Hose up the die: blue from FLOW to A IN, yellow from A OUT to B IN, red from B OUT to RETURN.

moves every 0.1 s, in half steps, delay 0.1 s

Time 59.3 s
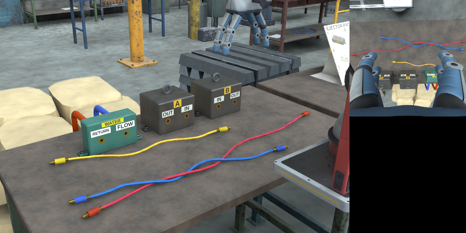C523 R544564521500600499418500443126t518426647i518574647m482574647r482426647e616464472

hold
R499506502
R497520505e497518508
R497536505e499536512
R497548505e504546512
R502546497e509546509
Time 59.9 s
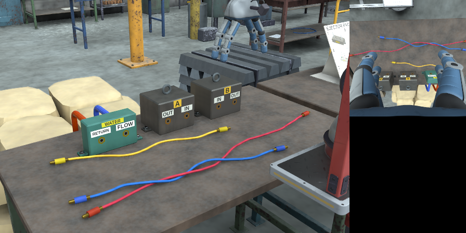C523 R543569522500600499418500443126t518426647i518574647m482574647r482426647e615467473

R502540497e513546506
R503524495e516538501
R503508495
R502500497
hold
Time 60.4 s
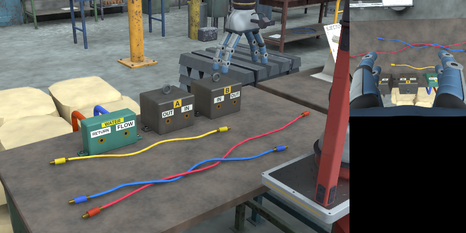C523 R544576521500600500418500443126t518426647i518574647m482574647r482426647e618477475

hold
hold
B500500503
B500500515
B500500531
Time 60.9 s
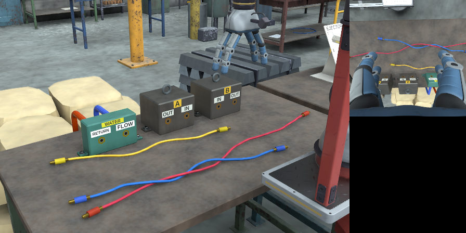C523 R544576520500600499418500442126t518426647i518574647m482574647r482426647e617477475

B500500548
B500500560
B500500568
B500500569
B500500566
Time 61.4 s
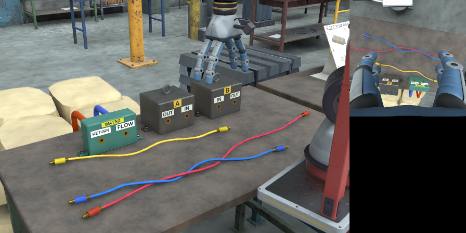C523 R527576498500600500431500428126t518426647i518574647m482574647r482426647e610477469

B500500557
B500500544
B500500527
hold
hold
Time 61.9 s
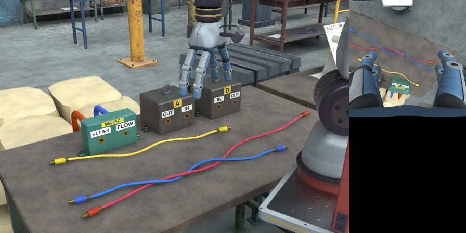C523 R517576478500600500444500417126t518426647i518574647m482574647r482426647e603477461

hold
hold
hold
R481518499500494500500t500502500i500498500m500498500r500502500
R461536500500486500500t500506500i500494500m500494500r500506500
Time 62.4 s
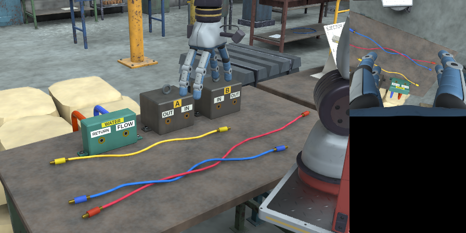C523 R517576478500600500444500417126t518426647i518574647m482574647r482426647e603477461

R440556499500478500500t500509500i500491500m500491500r500509500
R431566498500472500500t500510500i500490500m500490500r500510500
R418578499500470500500t500509500i500490500m500490500r500510500
R413582498500468503500t500507500i500490500m500490500r500510500
R411586498500466503500t500506500i500490500m500490500r500510500
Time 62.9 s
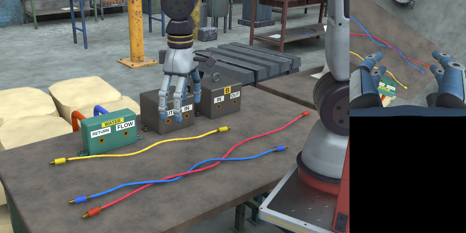C523 R502591478501600500461500408106t518439647i518561647m482561647r482439647e580477465

R409584497500466500500t500505500i500489500m500489500r500511500
R408584499500466500500t500506500i500489500m500489500r500511500
R409584497500466503500t500507500i500489500m500489500r500511500
R411586498500466503500t500508500i500489500m500489500r500511500
R411586498500466503500t500508500i500489500m500489500r500511500
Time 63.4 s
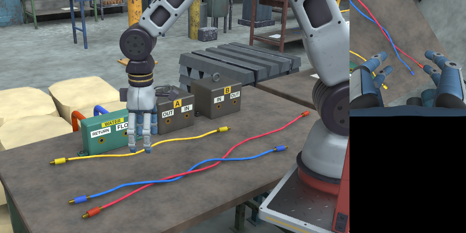C523 R476615478501600500494500400077t518450647i518543647m482543647r482457647e548487469

R410584500499466502500t500508500i500489500m500489500r500511500
R408582499499466502500t500509500i500489500m500489500r500511500
R408584499500466503500t500509500i500495500m500495500r500505500
R409580497500468503500t500510500i500495500m500495500r500505500
R421568498502472501500t500510500
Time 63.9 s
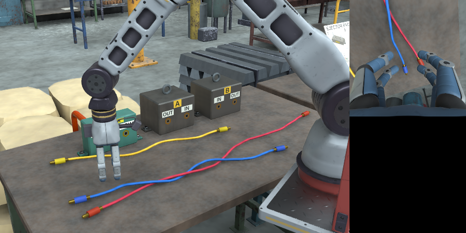C523 R452638478500600500525500403050t518464647i518530647m482530647r482470647e521506470

R433556497502476501500t500506500
R452538498500484503500t500502499i500498499m500498499r500502499
R468524500t500502500i500499500m500499500r500501500
R484510501t500502500
R494506501500500500500
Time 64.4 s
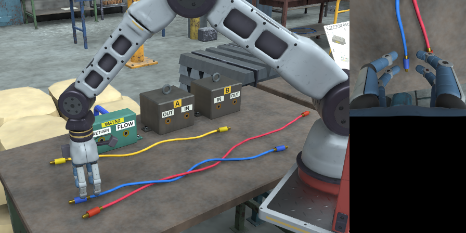C523 R439649478500600500539500408038t518472647i518526647m482526647r482474647e508522471

hold
R500500500
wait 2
R502518504t500504500i500496500m500496500r500504500
R504534508t500506500i500494500m500494500r500506500
R503538507i500494500m500494500r500506500
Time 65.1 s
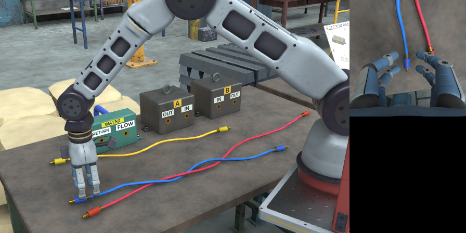C523 R438650478500600500539500408035t518474647i518526647m482526647r482474647e507523471

R502528501t500506500i500494500m500494500r500506500
R500518500t500505500i500494500m500494500r500506500
R500508500t500505500i500494500m500494500r500506500
Rt500505500i500494500m500494500r500506500
Rt500505500i500494500m500494500r500506500
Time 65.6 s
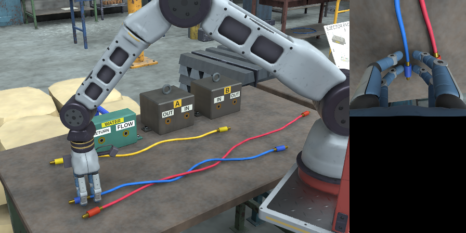C523 R439657479500600500539500408017t518483647i518516647m482516647r482484647e505527471

Rt500505499i500494499m500499499r500501499
Rt500505500i500494500
Rt500505500i500494500
Rt500505500
Rt500507497i500491496m500491497r500509497
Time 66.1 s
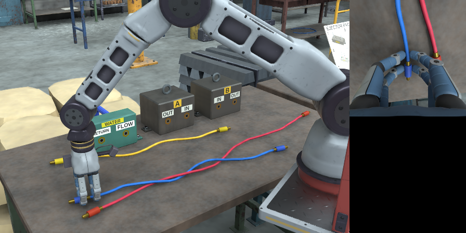C523 R439656479500600500539500408006t519489647i518511648m482516647r482484647e505527471

Rt500518491i500475486m500475489r500525489
Rt500528483i500462474m500463478r500538478
Rt500530481i500458470m500460474r500540474
Rm500461475
Ri500458471
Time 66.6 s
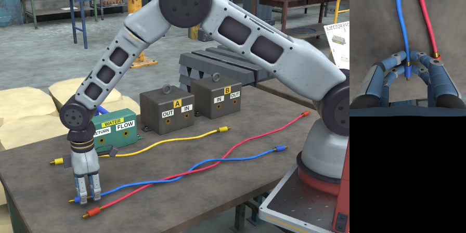C523 R439657479500600500539500408004t519490647i518511647m482514646r482487646e505527471

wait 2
R500486503500504500500
R504468508500508500500
R514454525500522500500
R525454544500536500500
R538464568500548500500
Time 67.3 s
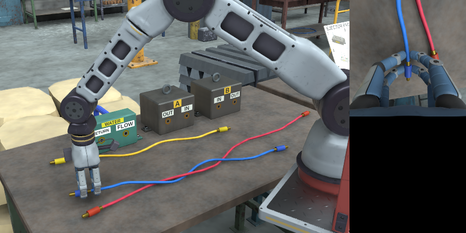C523 R439652480500600500535500406004t519490647i518511647m482514646r482487646e507523472

R548478585498556499500
R552492593500558497500
R553500596500558497500
R551502594501558498500
R553502596501560498500
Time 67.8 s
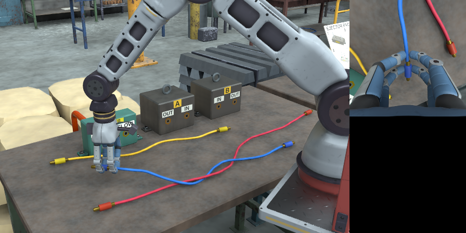C523 R452646502501600499484500401004t519490647i518511647m482514646r482487646e515516484

R552502593501558498500
R550502596500558497500
R542502598498558499500
R534502597500556500500
R517500583501544498500
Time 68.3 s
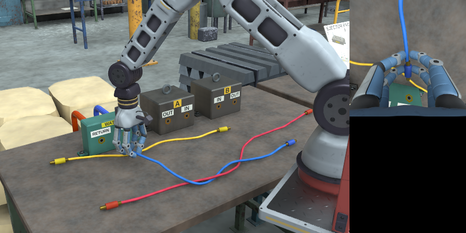C523 R464647525502600498440500420004t519490647i518511647m482514646r482487646e521515499

R502500563501532498500
R492502539500516500500
R491500523500506500500
R492500511
R497500505
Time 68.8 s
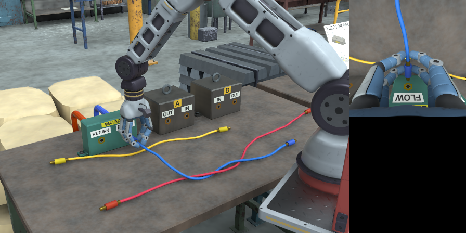C523 R467647542502600497418500442004t519490647i518511647m482514646r482487646e523518507

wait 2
Rt500529482
hold
R499500502
R494500505
R490498510
R490498515
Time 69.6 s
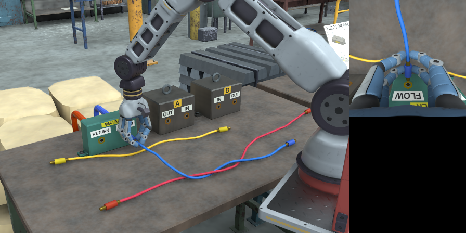C523 R466647543502600498419500442004t519490647i518511647m482514646r482487646e522519508

R490498515
R489500516
R489500516
R487500518
R486500520
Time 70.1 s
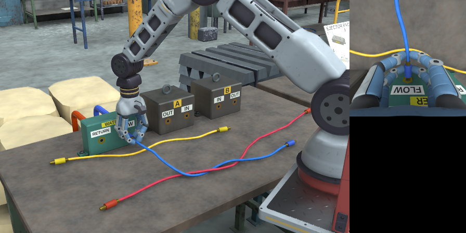C523 R463647547502600498419500442004t519490647i518511647m482514646r482487646e521522509

R485500521
R487498515
R488498514
hold
hold
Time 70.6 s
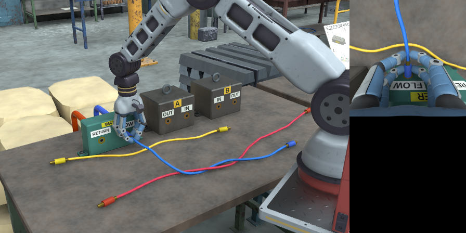C523 R461647550502600497419500442004t519490647i518511647m482513646r482487646e520524511

R496500502
R500500497
R501500496
hold
hold
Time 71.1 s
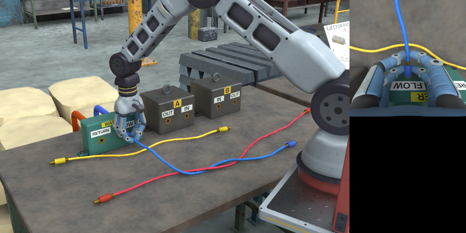C523 R461647550502600498419500442004t519490647i518511647m482514646r482487646e521523511

hold
R500500500t500527484i500460473m500463478r500537477
Rt500514491i500476485m500478488r500523488
Rt500494498i500502497m500500498r500499498
Rt500484500i500515499m500512500r500488500
Rt500482501i500518500m500514501r500486500
Rt500488501m500513501r500487501
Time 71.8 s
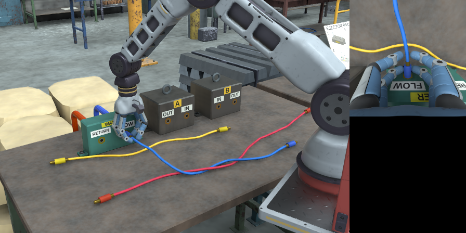C523 R461647550502600498419500442013t519484645i518513645m482516645r482483645e521523511

Rt500497501i500506501m500505501r500495501
R502492497t500501500
R508472489i500499500r500502500
R523458474500504500500i500499500m500499500
R544456458500512500500r500501500
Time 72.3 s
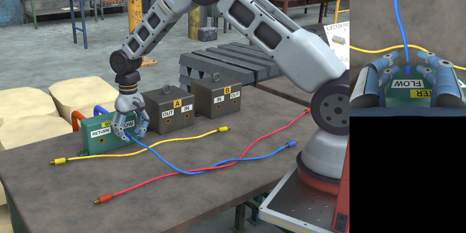C523 R463643548502600498418500442037t519474646i518527647m482527647r482473647e522521510

R569464453500522500500
R595478469500532500500
R615492490500540500500
R621498504500542500500
R621500512500542500500
